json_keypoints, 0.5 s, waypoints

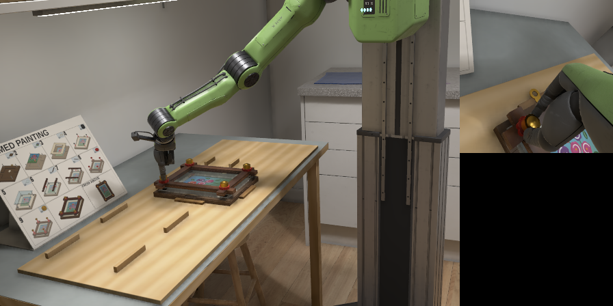R 353 -605 82, 1 -2 -100, -77 -64 0, 9, tips 15 30 124, 15 62 126, 7 44 63, -10 43 56. Base. Camera 1536 530 648, -77 -56 -30, -57 82 -7
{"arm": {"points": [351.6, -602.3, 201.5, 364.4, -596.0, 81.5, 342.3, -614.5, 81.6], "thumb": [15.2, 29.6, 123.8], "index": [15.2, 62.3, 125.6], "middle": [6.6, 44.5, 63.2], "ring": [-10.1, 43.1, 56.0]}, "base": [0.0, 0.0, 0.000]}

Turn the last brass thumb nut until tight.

{"arm": {"points": [381.1, -607.2, 199.6, 356.2, -589.5, 82.2, 355.0, -624.8, 82.5], "thumb": [13.5, 24.4, 124.1], "index": [14.9, 67.4, 125.6], "middle": [6.5, 44.6, 63.2], "ring": [-10.1, 42.1, 56.0]}, "base": [0.1, 0.0, 0.000]}
